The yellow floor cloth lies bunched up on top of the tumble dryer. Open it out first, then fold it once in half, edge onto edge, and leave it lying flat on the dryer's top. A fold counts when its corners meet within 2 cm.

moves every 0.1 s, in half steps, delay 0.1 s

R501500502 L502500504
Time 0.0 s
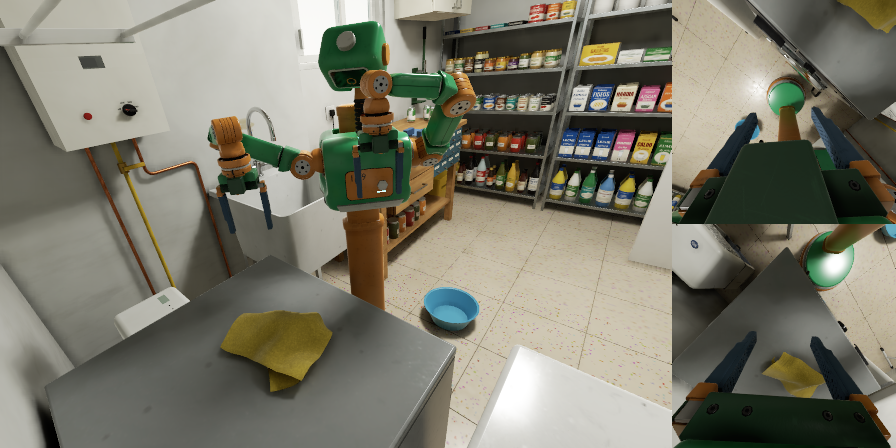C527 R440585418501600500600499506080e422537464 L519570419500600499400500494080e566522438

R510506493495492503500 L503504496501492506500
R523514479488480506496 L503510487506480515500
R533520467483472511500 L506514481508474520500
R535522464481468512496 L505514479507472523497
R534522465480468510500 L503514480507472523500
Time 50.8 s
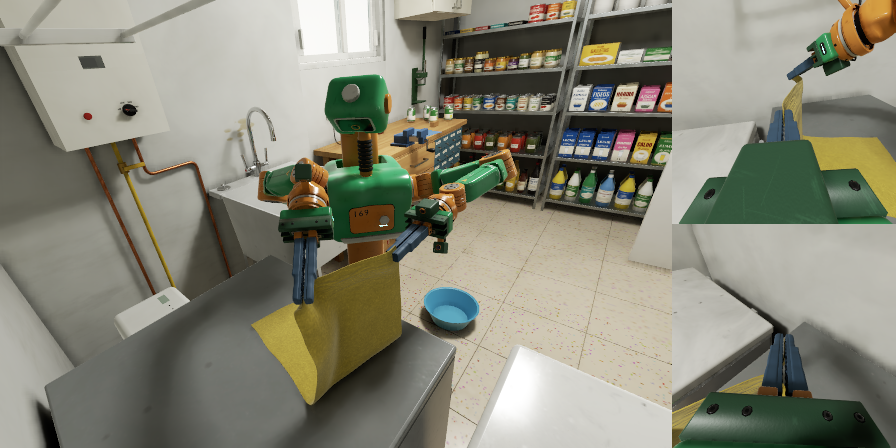C527 R482571331497544410400500504003e456561425 L516575359433507427427506568002e595567437

R442554570517526494500 L464550566501516488500
R433536580514528493500e453492531 L457534578499516489500
R430528583512530492500 L453526583499516489500e494486501
R432530582509532491500 L454528580498516488500
R435538579506534490500 L456536577498514488500
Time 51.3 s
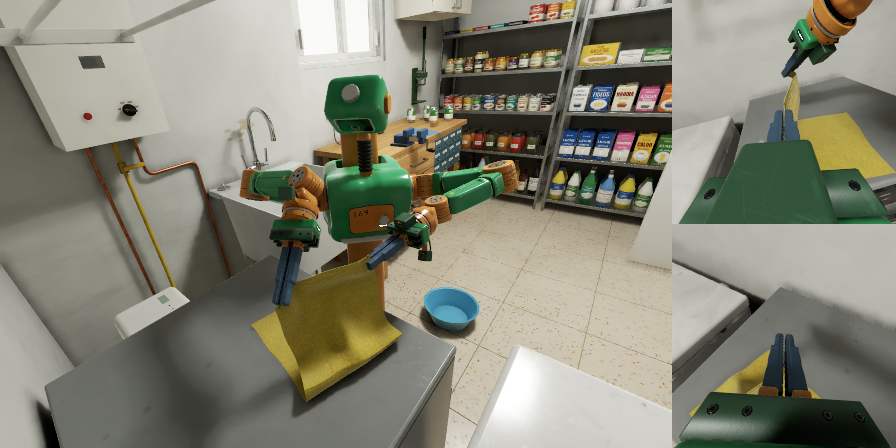C527 R468584349480557420404505527002e443561432 L505587376424513436438513577002e596571436

R438548577504536491500 L456546577499514489500
R441554573503534492500 L459550573498516492500
R444562570500534491500 L461558569498516492500
R448570565500536491500 L464566566500514491500e470524473
R455574557500534491500 L468570559499518489500e472528476
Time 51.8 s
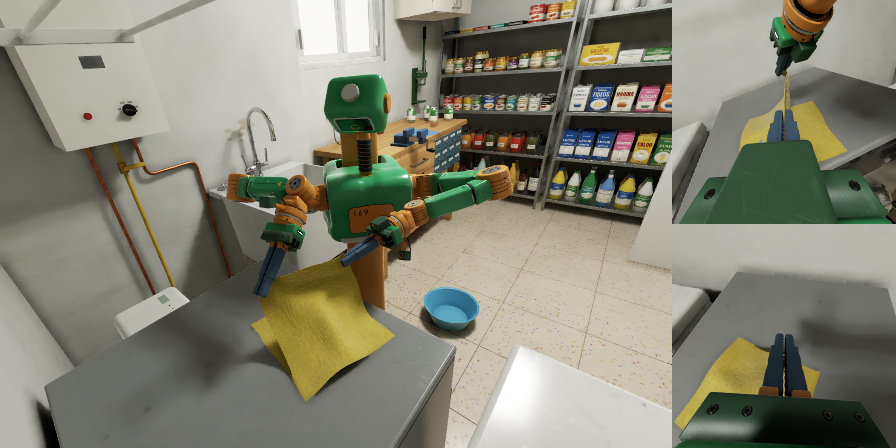C527 R453597369464560429416512553002e432565439 L492599394418518446449520584002e590574430

R463576551503532492500 L473570552499524489500
R470572542506530490500 L481566541500528491500
R476568532509526491500 L486560534498528492500
R483560524506516495500 L490550525499518494500
R489550517 L496538518
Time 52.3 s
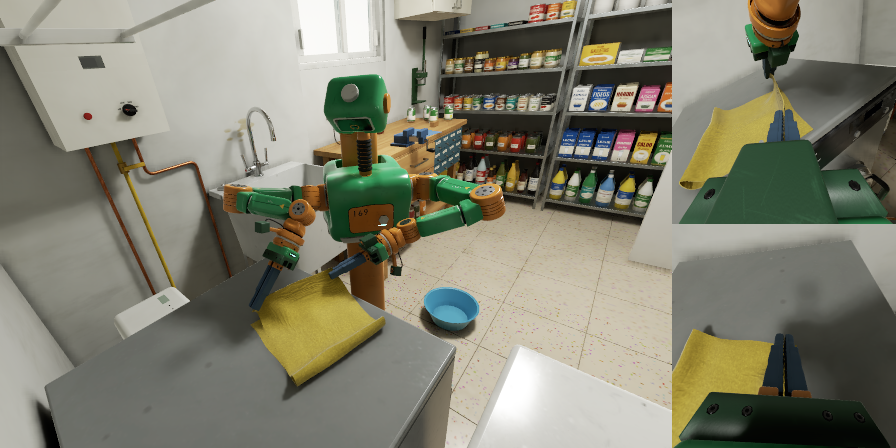C527 R443616381451565442434516574002e428572439 L484616405410523463469525592002e586585426

R495532512 L500522513
R498512505499502498500
hold
L505502504
R502498499 L505498502
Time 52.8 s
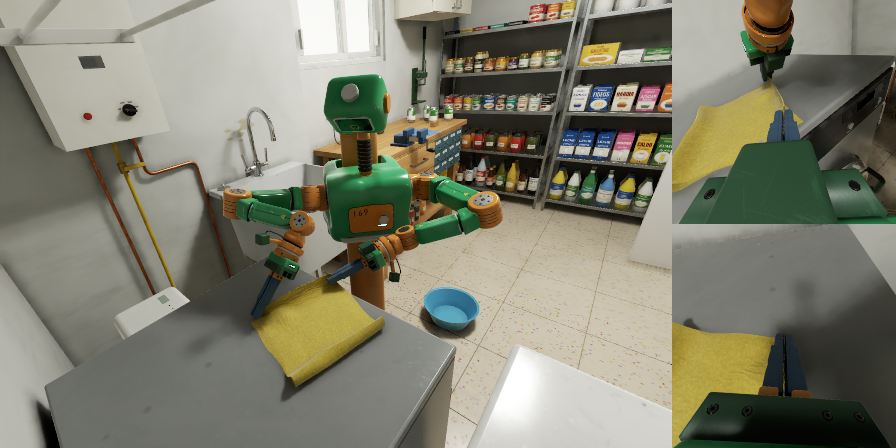C527 R442623383450567444436516576002e427575439 L483621407409524465471525592002e585589425

R511478481492506502500e520482483 L513480486492500502500
R521454462484512504500 L522462468485496506500
R531446450480514506500 L529456456483494506500
R534448444479512507500 L532456450485492506500
R539454440479510507500 L535460446485490506500
